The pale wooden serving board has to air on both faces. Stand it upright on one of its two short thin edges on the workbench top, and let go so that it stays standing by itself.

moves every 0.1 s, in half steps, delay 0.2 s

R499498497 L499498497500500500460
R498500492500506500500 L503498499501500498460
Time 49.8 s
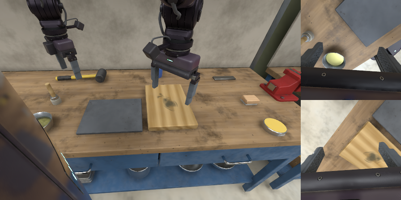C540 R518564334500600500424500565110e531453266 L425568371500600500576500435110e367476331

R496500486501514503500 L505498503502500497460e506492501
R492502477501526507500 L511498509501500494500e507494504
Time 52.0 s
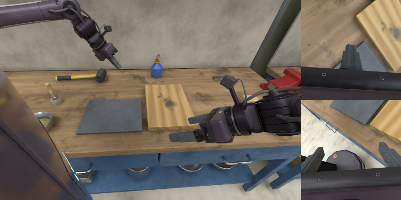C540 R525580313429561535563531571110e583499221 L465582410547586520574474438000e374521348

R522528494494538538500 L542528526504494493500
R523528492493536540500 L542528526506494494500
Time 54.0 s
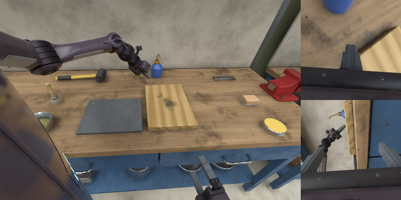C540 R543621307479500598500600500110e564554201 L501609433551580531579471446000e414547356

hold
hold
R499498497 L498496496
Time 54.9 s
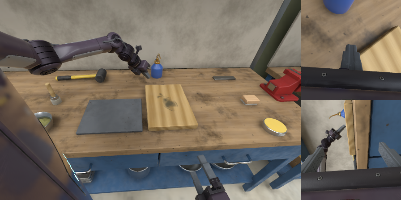C540 R543621307479500598500600500110e565554201 L501608433551580531579471446000e413547356

R499498497500500500500 L499518497
L499530497
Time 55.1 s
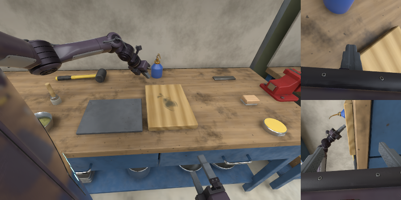C540 R543621307478500598500600500110e564555201 L501609433551580531579471446000e414547356

L499538497
L499536495
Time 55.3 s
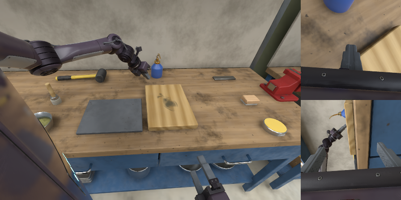C540 R543621307479500598500600500089e565554201 L501611433551580531579471446000e414548356

L500528488
L501516478
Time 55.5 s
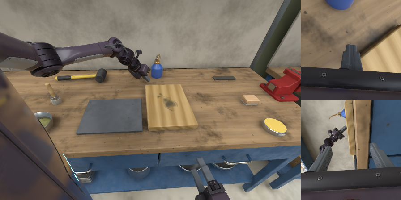C540 R543621307479500598500600500076e565554201 L501615433551580531579471446000e415549355

L501506466
L499500458
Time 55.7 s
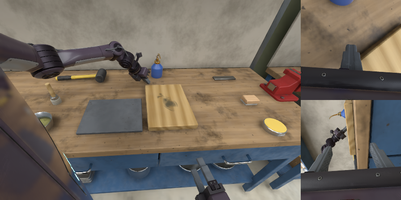C540 R543621307479500598500600500076e565554201 L501619431551580531579471446000e415550354

L499498449500500500500
L500498436
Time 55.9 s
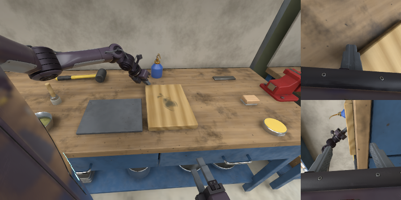C540 R543621307479500598500600500076e565554201 L501619428551580532579471446000e411552353

L501498425
L504498420
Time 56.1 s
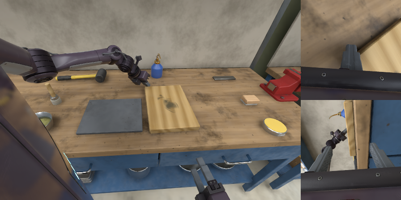C540 R543621308478500598500600500076e565554201 L500619423551580532579471447000e407553351

L507500419
L510500418
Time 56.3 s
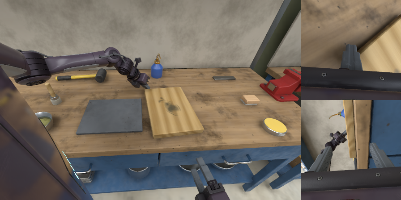C540 R543621307479500598500600500076e564554201 L500619415551580532579471447000e402554348

L512500419
L514500418
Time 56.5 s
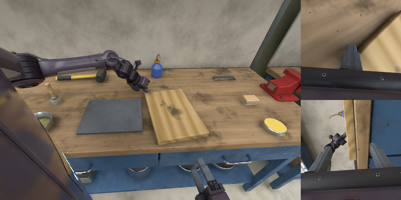C540 R543621307479500598500600500076e564554201 L501619407551580532579471447000e399555346

L514500418
L516500424
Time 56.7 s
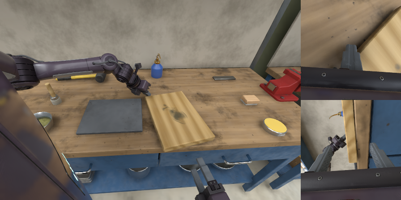C540 R543621307479500598500600500076e564554201 L502619399551580532580471447000e397556344

L515500433e497508494
L514500448
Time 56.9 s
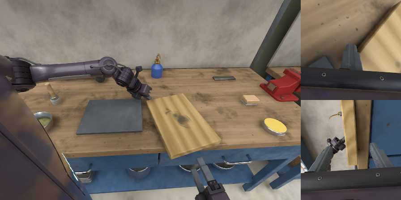C540 R543621307479500598500600500076e564554201 L503619391551580532580471447000e395557342

L509500464
hold
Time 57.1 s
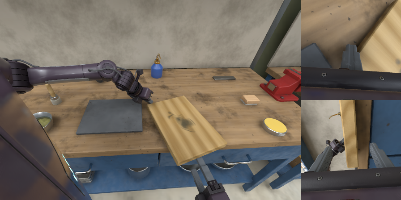C540 R543621307479500598500600500076e565554201 L505619385551580532579471447000e395557342

L503500490
hold
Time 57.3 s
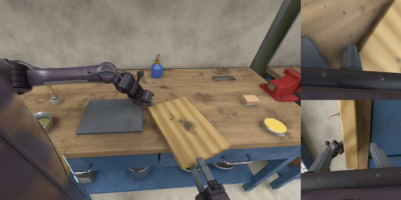C540 R543621307479500598500600500076e565554201 L506619382551580532579471447000e395558341

hold
R497500505 L501488498
R497500514 L498474503
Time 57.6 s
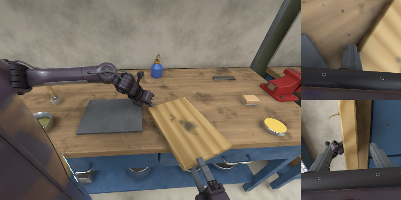C540 R543621307479500598500600500076e565554201 L506619382551580532579471447000e395558341

R495498529 L495448513
R493498540 L489430519
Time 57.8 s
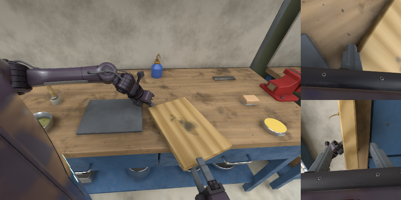C540 R543621308479500598500600500076e564555202 L506618382551580531579471446000e395557342

R492498546 L488414521
R493498544500498500500 L486410520
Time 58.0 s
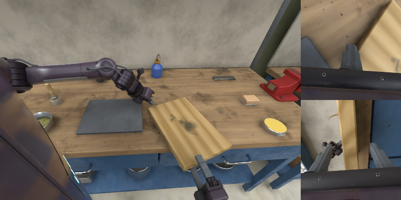C540 R543621311479500598500600500076e564556203 L505614383551580532579471446000e394556343

R495498534 L481414521
R495498520 L475428523
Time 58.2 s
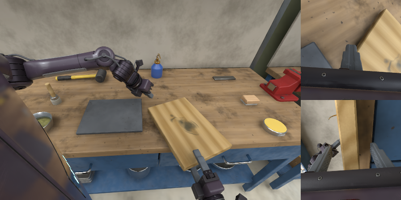C540 R542621318478500598500600500076e564558208 L504602386551580532579471446000e394553346

L475452523e496474516
L482474515e496480511
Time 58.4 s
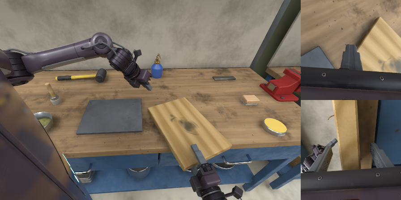C540 R541621321477500597500600500076e563558209 L501593389551580532579471446000e393550348

R501500498 L491488508
hold
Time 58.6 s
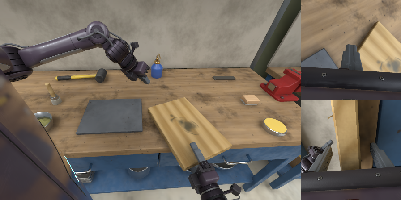C540 R541620322478500597500600500076e563558209 L499589391551580532579471446000e392547349

L498498499
hold
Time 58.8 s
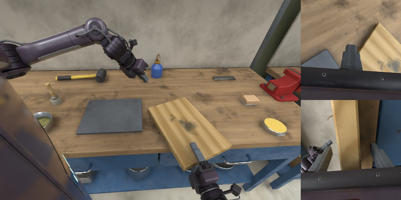C540 R541621322478500597500600500076e563558209 L498588392551580531579471446000e392547349

R498498499500500500460
R498498499500500500460
R499498497500500500460
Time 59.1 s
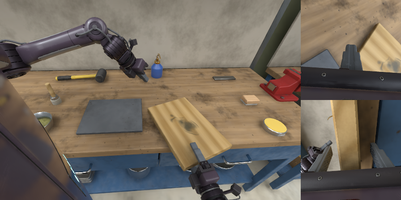C540 R541621322478500597500600500076e563558209 L498588392551580531579471446000e392547349

R499498497500500500460
R499498497500500500460
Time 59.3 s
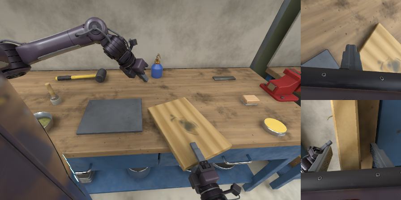C540 R541621322478500597500600500073e563558209 L498588392551580531579471446000e392547349

R500498500500500500460
R500500500500500500467
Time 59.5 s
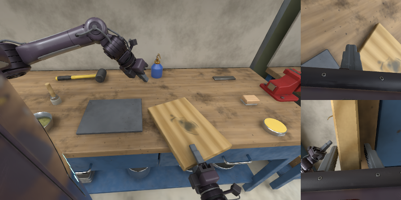C540 R541621322478500597500600500045e563558209 L498588392551580531579471446000e392547349

hold
R500498500
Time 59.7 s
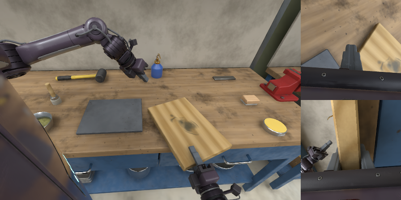C540 R541621322478500597500600500030e563558209 L498588392551580531579471446000e392547349

R500490500497500498500
R500482500493500496500
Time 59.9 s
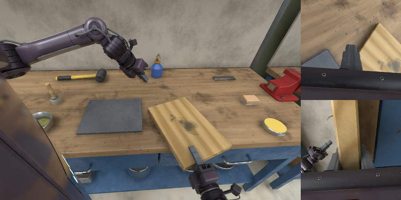C540 R541621322478500597500600500030e563558209 L498588392551580531579471446000e392547349

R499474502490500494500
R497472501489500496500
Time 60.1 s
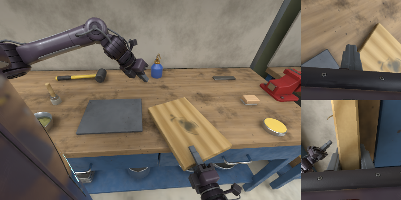C540 R541620322478501597501600499030e564558209 L498588392551580531579471446000e392547349

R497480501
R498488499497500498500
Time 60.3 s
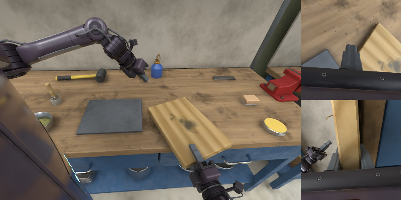C540 R541617322478505597502600495030e566555208 L498588392551580531579471446000e392547349

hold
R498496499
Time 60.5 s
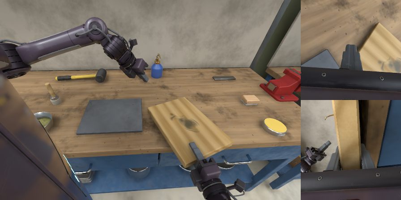C540 R541616322478507597503600493035e568552207 L498588392551580531579471446000e392547349

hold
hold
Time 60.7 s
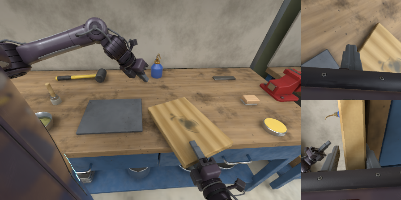C540 R541616322478508597503600493051e568552207 L498588392551580531579471446000e392547349

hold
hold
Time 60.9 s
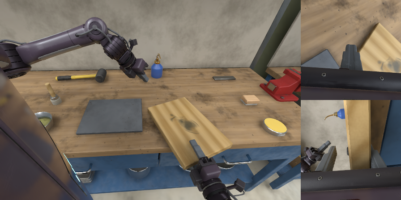C540 R541616322478507597503600493065e568552207 L498588392551580531579471446000e392547349

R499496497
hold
